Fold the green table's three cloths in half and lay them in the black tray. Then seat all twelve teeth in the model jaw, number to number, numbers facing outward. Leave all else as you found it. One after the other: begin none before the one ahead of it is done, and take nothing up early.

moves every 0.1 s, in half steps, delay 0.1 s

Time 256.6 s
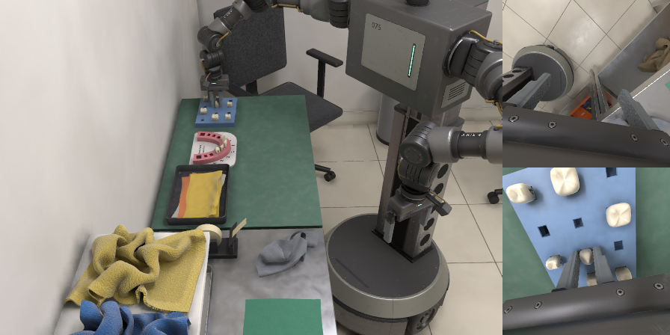C538 R454764686501600500400501505019e499656701 L591737473500600500411500455108e632641438

hold
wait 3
R500496500
R500494500
R503490499
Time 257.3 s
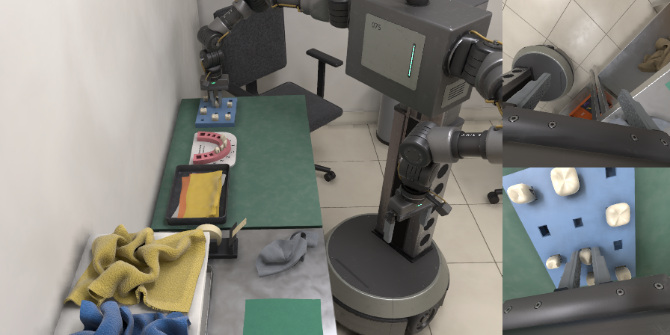C538 R453763686501600500400501505018e499656701 L591737473500600500411500455108e632641438

R503484499
R500480500
R500476500
R500472500
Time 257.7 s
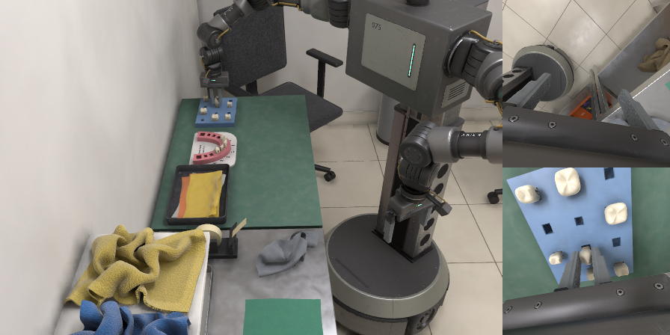C538 R454759686501600500400501505018e501654703 L591737473500600500411500455108e632641438

R500468500
R500466500
R500464500
R500464500
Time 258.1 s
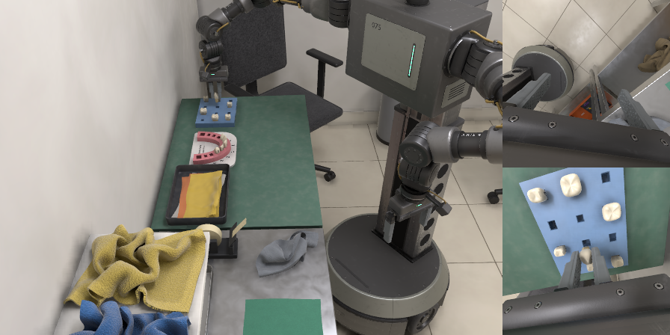C538 R454752686501600500400501505018e503653705 L591737473500600500411500455108e632641438

R500468500
R501480498
hold
hold
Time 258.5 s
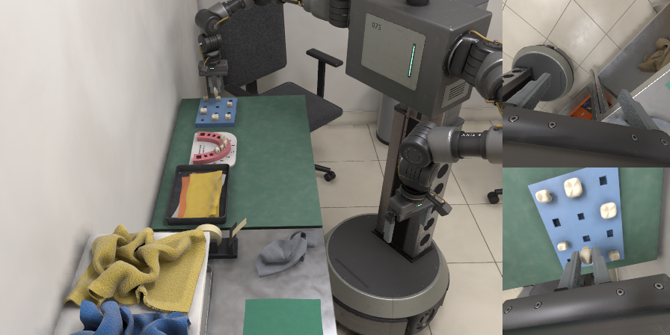C538 R454748686501600500400501505018e504652706 L591737473500600500411500455108e632641438

hold
R499500497500514500500
R501500494502530501500
R502500487502536501500
R501500480500538500500
